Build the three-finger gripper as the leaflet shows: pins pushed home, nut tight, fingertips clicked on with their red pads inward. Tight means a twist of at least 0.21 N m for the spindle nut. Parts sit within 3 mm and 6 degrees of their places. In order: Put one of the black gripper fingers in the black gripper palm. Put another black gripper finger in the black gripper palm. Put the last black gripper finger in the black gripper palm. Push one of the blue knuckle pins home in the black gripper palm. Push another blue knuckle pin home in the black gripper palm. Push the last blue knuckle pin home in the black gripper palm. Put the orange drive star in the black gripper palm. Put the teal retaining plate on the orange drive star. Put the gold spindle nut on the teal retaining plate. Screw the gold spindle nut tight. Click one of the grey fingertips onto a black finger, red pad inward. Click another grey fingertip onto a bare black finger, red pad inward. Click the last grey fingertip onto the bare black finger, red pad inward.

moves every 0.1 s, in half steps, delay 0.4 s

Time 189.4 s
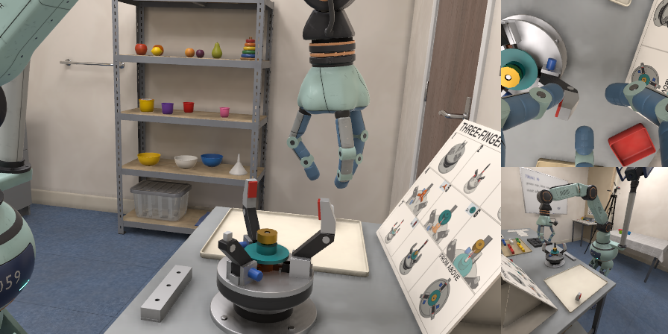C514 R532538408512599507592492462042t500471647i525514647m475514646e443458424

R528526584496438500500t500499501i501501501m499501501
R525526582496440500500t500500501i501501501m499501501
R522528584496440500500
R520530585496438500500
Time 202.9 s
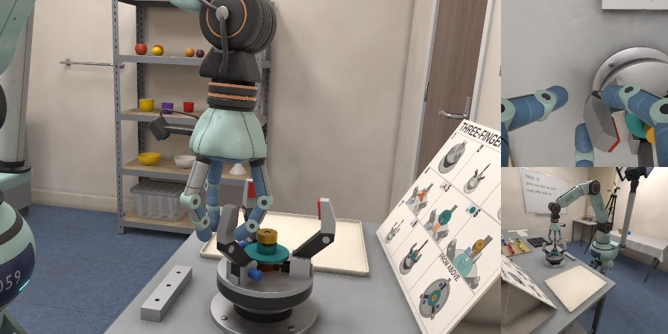C514 R494552387495600494565508575034t500475646i522513647m478513646e428447422

R504440505
R504430505
R503428503
R503430501
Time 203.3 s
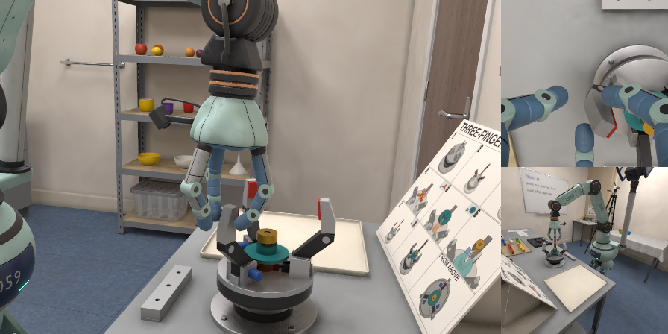C514 R494547387494600494566509575034t500475646i522513647m478513646e427446422

R501446502
R500462500
R500482500
hold
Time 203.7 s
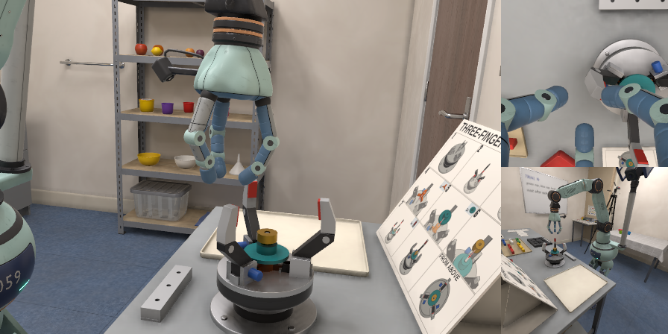C514 R494532388495600493566509575034t500475646i522513647m478513646e423443424

hold
hold
hold
hold
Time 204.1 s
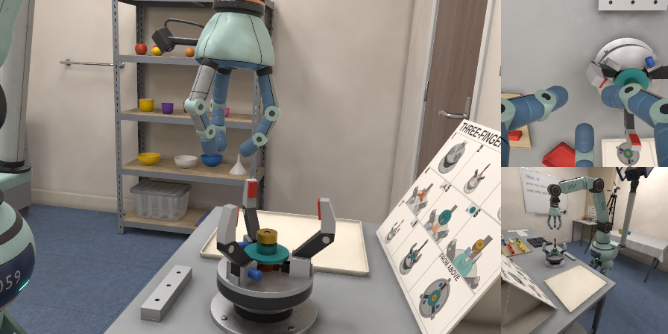C514 R494525388494600494566508575034t500475646i522513647m478513646e421442425

hold
hold
hold
hold
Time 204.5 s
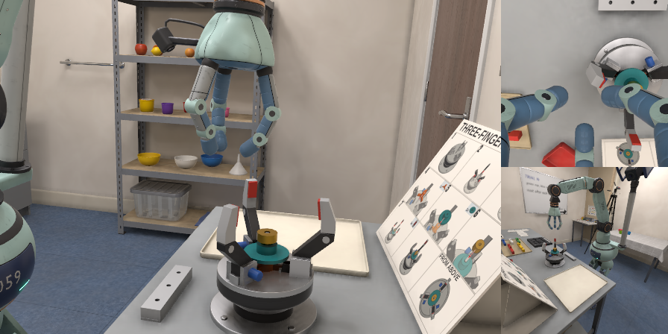C514 R494525388494600494566509575034t500475646i522513647m478513646e421442425

hold
hold
hold
hold
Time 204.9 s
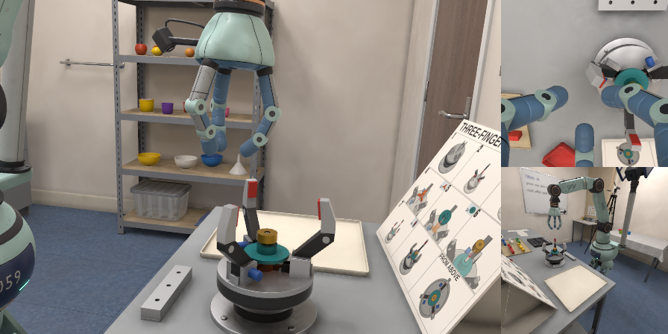C514 R494525388494600494566509575034t500475646i522513647m478513646e421442425

done
